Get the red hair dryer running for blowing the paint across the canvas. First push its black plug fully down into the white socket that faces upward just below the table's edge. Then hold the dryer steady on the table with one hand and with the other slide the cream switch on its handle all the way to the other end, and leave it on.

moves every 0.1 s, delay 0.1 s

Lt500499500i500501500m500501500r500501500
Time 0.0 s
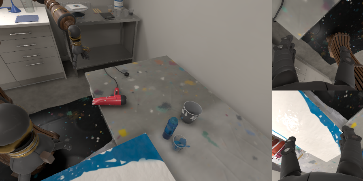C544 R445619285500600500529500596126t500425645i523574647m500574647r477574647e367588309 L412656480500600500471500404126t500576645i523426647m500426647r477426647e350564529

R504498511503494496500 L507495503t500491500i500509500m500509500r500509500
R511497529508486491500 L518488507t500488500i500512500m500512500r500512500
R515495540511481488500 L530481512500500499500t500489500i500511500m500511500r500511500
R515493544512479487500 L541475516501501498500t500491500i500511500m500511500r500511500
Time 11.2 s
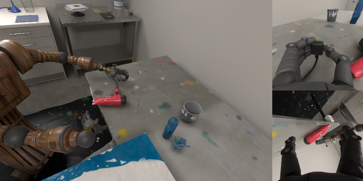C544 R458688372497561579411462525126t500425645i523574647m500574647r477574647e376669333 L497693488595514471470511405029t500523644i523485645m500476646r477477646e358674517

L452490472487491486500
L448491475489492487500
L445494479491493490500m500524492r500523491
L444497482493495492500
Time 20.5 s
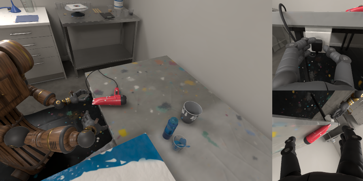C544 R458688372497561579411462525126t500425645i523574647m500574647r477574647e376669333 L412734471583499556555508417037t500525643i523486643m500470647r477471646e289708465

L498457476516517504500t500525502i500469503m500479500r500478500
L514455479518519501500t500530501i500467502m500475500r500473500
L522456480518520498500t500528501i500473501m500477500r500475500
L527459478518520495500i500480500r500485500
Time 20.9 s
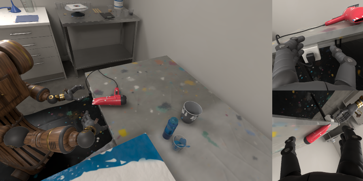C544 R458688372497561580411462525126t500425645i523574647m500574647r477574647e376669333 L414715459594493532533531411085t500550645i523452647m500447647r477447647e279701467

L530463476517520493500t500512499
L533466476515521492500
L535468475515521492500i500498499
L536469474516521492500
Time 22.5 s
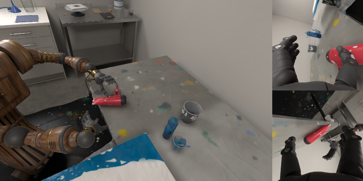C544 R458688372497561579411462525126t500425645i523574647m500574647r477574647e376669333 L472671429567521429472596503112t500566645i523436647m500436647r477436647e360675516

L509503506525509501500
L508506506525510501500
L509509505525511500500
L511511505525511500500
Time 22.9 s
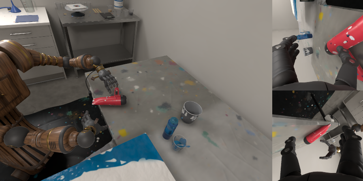C544 R458688372497561579411463525126t500425645i523574647m500574647r477574647e376669333 L476673432555550433473587543112t500566645i523436647m500436647r477436647e372679507

L512512504525511500500
L514513503525511501500
L517515502524512502500
L520517500524512503500
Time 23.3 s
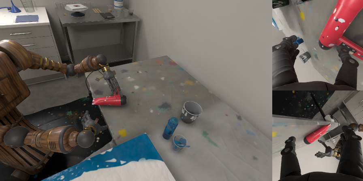C544 R458688372497561579411463525126t500425645i523574647m500574647r477574647e376669333 L482680434543573448483564575112t500566645i523436647m500436647r477436647e386684489

L520519499524510505500
L516518499521508506500
L512515499517506505500
L508512500512504504500
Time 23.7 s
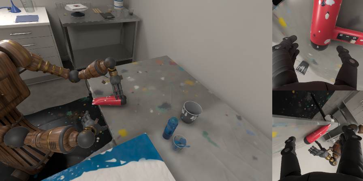C544 R458688372497561580411462525126t500425645i523574647m500574647r477574647e376669333 L489688435529590469492535593112t500566645i523436647m500436647r477436647e400682467

L505508501508502503500
L502504501
L500501500501500500500
hold
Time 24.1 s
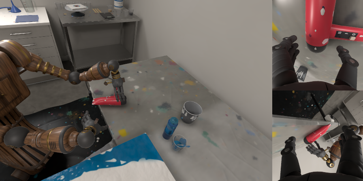C544 R458688372497561580411462525126t500425645i523574647m500574647r477574647e376669333 L491691435524594477494525597112t500566645i523436647m500436647r477436647e403679459

hold
L501503498501500500500t500496500i500503500m500503500r500502500
L501507496t500494500i500505500m500504500r500504500
L501509495501500501500m500504500
L501511495501500501500i500505500m500504500r500504500
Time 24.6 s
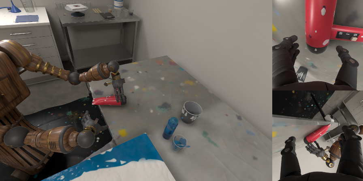C544 R458688372497561580411462525126t500425645i523574647m500574647r477574647e376669333 L492693434524594478494524597107t500563645i523438647m500438647r477438647e403680458

L503513496t500498500i500505500m500504500r500504500
L503514496t500498500i500505500m500504500r500504500
L502512497t500498500i500505500m500504500r500504500
L501508498501500500500t500497500i500505500m500504500r500504500
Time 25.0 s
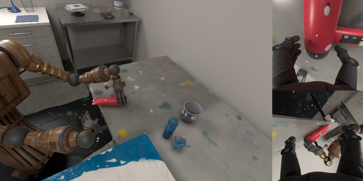C544 R458688372497561579411462525126t500425645i523574647m500574647r477574647e376669333 L493699432523595478494524597099t500560645i523444647m500443647r477443647e403681456

L501504499t500497500i500505500m500505500r500504500
L500500500500500500500t500496500i500505500m500505500r500504500
Lt500496500i500505500m500505500r500504500
Lt500496500i500505500m500505500r500505500
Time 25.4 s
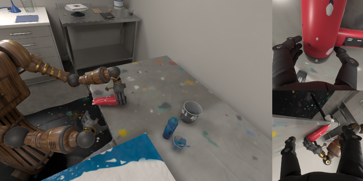C544 R458688372497561580411462525126t500425645i523574647m500574647r477574647e376669333 L493701432523595479494523597091t500557645i523449647m500448647r477447647e402681455

L500500500t500496500i500505500m500505500r500505500
Lt500496500i500505500m500505500r500505500
Lt500496500i500505500m500505500r500505500
Lt500496500i500505500m500505500r500505500
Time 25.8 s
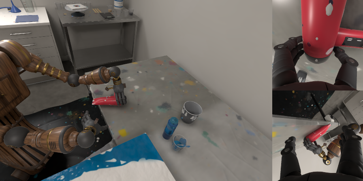C544 R458688372497561580411462525126t500425645i523574647m500574647r477574647e376669333 L493701432523595479494523597082t500553645i523455646m500453647r477452647e403681455

Lt500495500i500505500m500505500r500505500
Lt500499500i500505500m500500499r500505500
Li500499500m500499500r500505500
Li500499500r500505500
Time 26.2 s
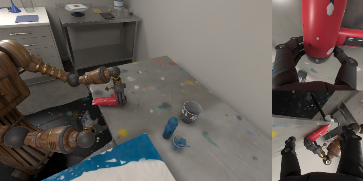C544 R458688372497561580411462525126t500425645i523574647m500574647r477574647e376669333 L493701432523595479494523597077t500551645i523458647m500456647r477458647e403681455

Lr500505500
Lr500505500
L500498499500499500500t500496500r500501500
L500497498500497500500t500483500i500507500m500507500r500506499
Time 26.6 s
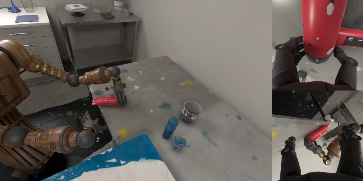C544 R458688372497561580411462525126t500425645i523574647m500574647r477574647e376669333 L493701432523595479494523597079t500551645i523457647m500455647r477462647e403681455

L501497495500494500500t500467496i500515499m500515499r500514498
L501497493500490500500t500456489i500522496m500522497r500522495
L502497490500486500500t500458489
L503497488500482499500t500458489i500522496m500522497r500523495
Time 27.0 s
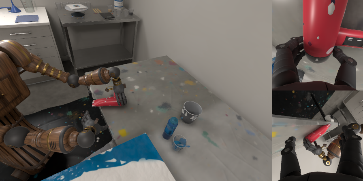C544 R458688372497561579411462525126t500425645i523574647m500574647r477574647e376669333 L494701430525595481485523596073t500548645i523459647m500457647r477462647e403682453

L503498485500479499500
L503498484500477500500
L504497483500476500500
L504497482500476500500
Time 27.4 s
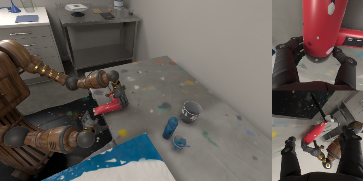C544 R458688372497561579411462525126t500425645i523574647m500574647r477574647e376669333 L496701424529595490456523587073t500547645i523459647m500457647r477462647e403682445

L503498482500476500500
L504498483500476500500
L504498484500476500500
L504498483500476500500
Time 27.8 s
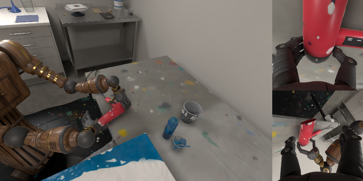C544 R458688372497561579411462525126t500425645i523574647m500574647r477574647e376669333 L498700417531595501427523565073t500547645i523459647m500457647r477462647e404680434

L504498483500476499500
L504498483500476499500
R499499504502500500500 L503498483499476500500
R499499509504500501500 L504498483499476500500
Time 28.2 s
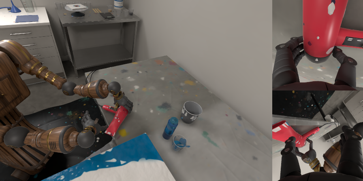C544 R458688372497561579411462525126t500425645i523574647m500574647r477574647e376669333 L501700410529595513409523535073t500547645i523459647m500457647r477462647e406673424

R499498515505499502500 L504498485500477500500
R499497520507499503500 L503498486500479500500
R499497521508500503500 L502499489499483500500
R499498521508500503500 L502499491499487500500
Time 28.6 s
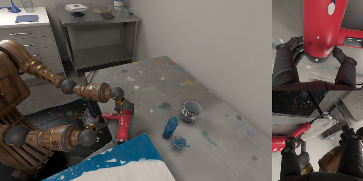C544 R457687378494554584412457521126t500425645i523574647m500574647r477574647e376669335 L503700403523595522403523502073t500547645i523459647m500457647r477462647e409661417

R499498519507499502500 L501500494500491500500
R499498515506499501500 L500500496500494500500
R499498510504500501500 L500500498
R500499505
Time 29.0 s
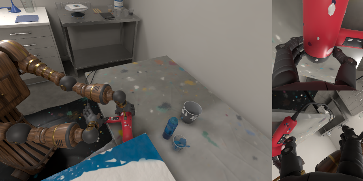C544 R457686387492544589414452516126t500425645i523574647m500574647r477574647e376668337 L504701401520595525404523488073t500547645i523459646m500457647r477462647e411652415

hold
hold
hold
hold
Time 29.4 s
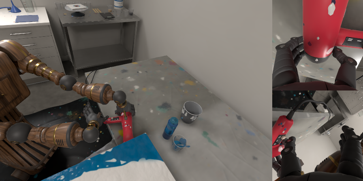C544 R457686388492543590414451515126t500425645i523574647m500574647r477574647e376668338 L504701400520595524404524488073t500547645i523459646m500457647r477462647e411652415

R499499500
hold
hold
hold
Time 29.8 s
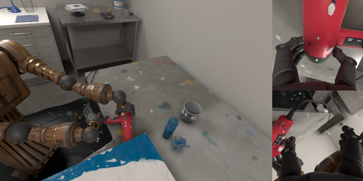C544 R457686388492543590414451515126t500425645i523574647m500574647r477574647e376668338 L504701400520595524404524488073t500547645i523459646m500457647r477462647e411652415

R502507502
R505514503
R506513503
R506508501
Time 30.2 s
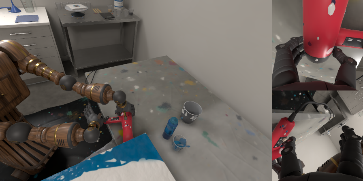C544 R458689389492543590414451515126t500425645i523574647m500574647r477574647e377667337 L504701400520595524404524488073t500547645i523459646m500457647r477462647e411652415

R506504501500502500500
R507500502500504500500
R509499503500505500500
R512498504500506501500
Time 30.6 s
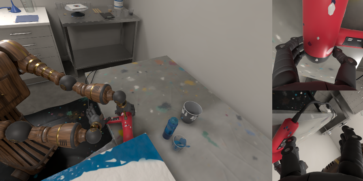C544 R461691390494543590414451518126t500426646i523574647m500574647r477574647e378663337 L504701400520595524404524488073t500547645i523459646m500457647r477462647e411652415

R514498505500507500500t500495498
R515498505500508499500t500492497
R514498505500508500500t500491496
R512498504500506500500t500491496
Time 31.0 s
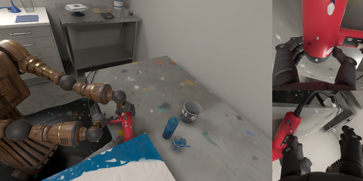C544 R466690392503543590417451526126t500429647i523574647m500574647r477574647e379662338 L504701401520595524404524487073t500547645i523458646m500456647r477462647e411652415

R510498503500505500500t500489495
R507499501500504500500t500489495
R505500500500503500500
R504500500t500490495
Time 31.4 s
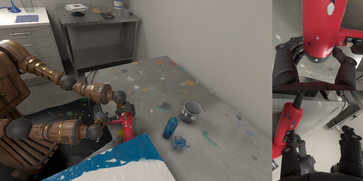C544 R471690394510543590419451532126t500427646i523574647m500574647r477574647e379660338 L504701400521595524404524487073t500547645i523458646m500456647r477461647e411652415

Rt500489495
Rt500488494 Lt500460490i500524497m500524497r500525495
Rt500487494
Rt500486494
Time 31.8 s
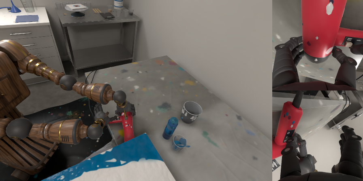C544 R471690394511543590420451533126t500428646i523574647m500574647r477574647e379660339 L504701401520595524404524487073t500546645i523458646m500455647r477461647e411652415

R500500499t500486493
R497499497t500485493
R493497494
R488492486499499499500t500487493
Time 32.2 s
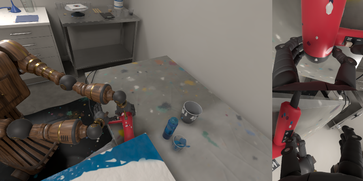C544 R470689394511543590420451533126t500424645i523574647m500574647r477574647e379662339 L504701400520595524404524486073t500546645i523458647m500456647r477461647e411652415

R485489478497498499500
R481493471493493498500t500502501 L499498501500502500500
R480499467490489497500t500508504 L498497503500503500500
R483501469489489497500t500510505 L498496505500506500500
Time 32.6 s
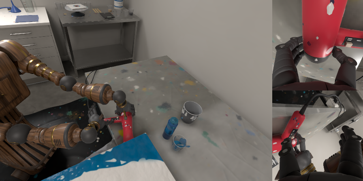C544 R464687383506549587416456531126t500415640i523574647m500574647r477574647e375670337 L504701401521595524404524489073t500546645i523458647m500456647r477461647e411653415

R486501476491491498500 L498496507500510500500
R490500484494494499500 L496497510500514501500
R494500489496496499500 L495498513500517501500
R496500495 L495498515500521500500
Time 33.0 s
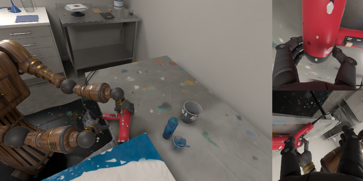C544 R459687373498559581411462526126t500423644i523574647m500574647r477574647e376670333 L502700404524595520403524506073t500546645i523458647m500456647r477461647e409662418

R498500499499499500500 L495498516500523500500
L495498517500523501500
L494499517500524501500
L494499516500524500500
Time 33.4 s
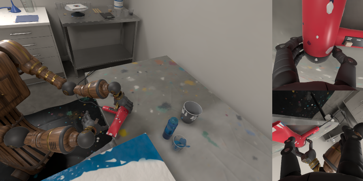C544 R458688372497560580411463525126t500424645i523574647m500574647r477574647e376669333 L500700411530595510411524539073t500546645i523458647m500456647r477461647e405674425

L495498517500524500500
L495498517500524501500
L495499517500524501500
L495499517500524500500
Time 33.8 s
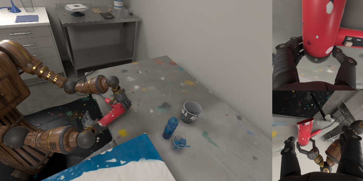C544 R458688372497560580411463525126t500424645i523574647m500574647r477574647e376669333 L498700418531595499432523569073t500546645i523458647m500456647r477461647e403680435

L495498517500524500500
L495498517501524500500
L496499517501524500500
L496498515500522500500
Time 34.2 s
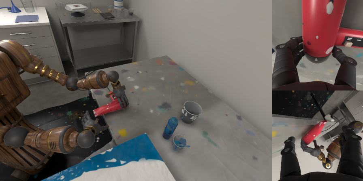C544 R458688372497560580411463525126t500424645i523574647m500574647r477574647e376669333 L495700425529595488461523589073t500546645i523458647m500456647r477461647e402682445

L496498514500519501500
L496499511500516501500
L497500509500513500500
L498501506501508500500
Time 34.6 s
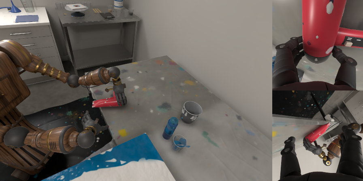C544 R458688372497560580411463525126t500424645i523574647m500574647r477574647e376669333 L494700430524595480487524596073t500546645i523458647m500456647r477461647e403681453

L499501504501505500500
hold
hold
hold
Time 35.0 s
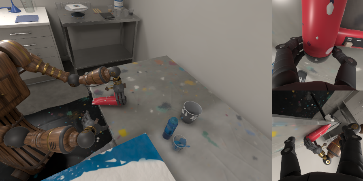C544 R458688372497560580411463525126t500424645i523574647m500574647r477574647e376669333 L493701432523595479493523597073t500546645i523458647m500456647r477461647e403681455

hold
hold
hold
hold
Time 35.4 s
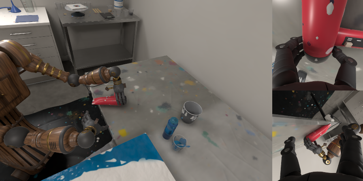C544 R458688372497560580411463525126t500424645i523574647m500574647r477574647e376669333 L493701432523595479493523597073t500546645i523458647m500456647r477461647e403681455

hold
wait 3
L499500500t500475496i500515498m500515499r500515498
L499499500t500496500i500503500m500503500r500503500
L499497501t500501500i500499500m500499500r500499500
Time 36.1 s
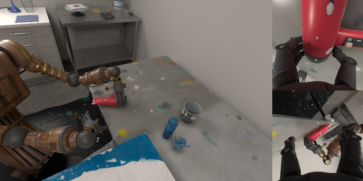C544 R458688372497560580411463525126t500424645i523574647m500574647r477574647e376669333 L493701432523595479494523597073t500547645i523458647m500456647r477461647e403681455

L498494502t500502500i500497500m500497500r500497500
L496485503t500502500i500496500m500496500r500496500
L493474506500500499500t500505500i500493500m500494500r500491500
L489463509499499496500t500515500i500486500m500486500r500482500
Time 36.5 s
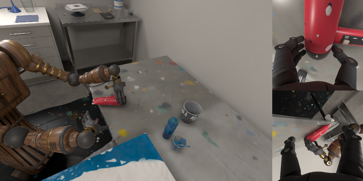C544 R458688372497560580411463525126t500424645i523574647m500574647r477574647e376669333 L492697433523595479494523597079t500550645i523455647m500452647r477458647e403681456

L485458511499499493500t500518501i500479500m500482500r500479500
L485464511499499493500t500515500r500482499
L489474508499499494500m500491499r500489499
L493483505500499496500
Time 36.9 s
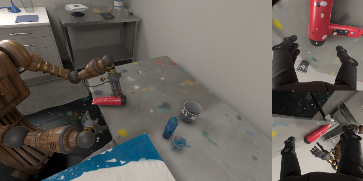C544 R458687372497560580411463525126t500424645i523574647m500574647r477574647e376669333 L486680437533592479494524597113t500566645i523435647m500435647r477436647e402680463

L495489503500499497500t500502500r500498500
hold
L499498500
hold
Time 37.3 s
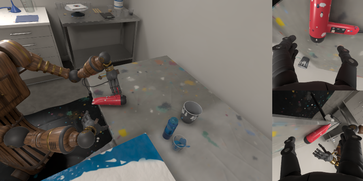C544 R458688372497560580411463525126t500424645i523574647m500574647r477574647e376669333 L485676438537591479494525597118t500568645i523433647m500433646r477433647e401680466

hold
hold
hold
hold
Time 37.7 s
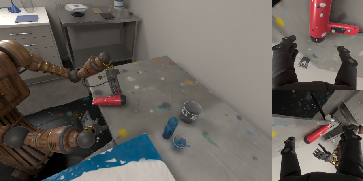C544 R458688372497560580411463525126t500424645i523574647m500574647r477574647e376669333 L485676438537591479494525597118t500569645i523433647m500433646r477433647e401680466

hold
hold
hold
hold
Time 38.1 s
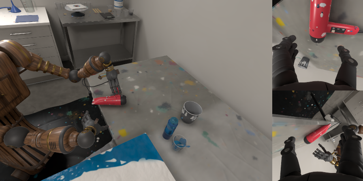C544 R458688372497560580411463525126t500424645i523574647m500574647r477574647e376669333 L485676438537591479494525597118t500569645i523433647m500433646r477433647e401680466

done
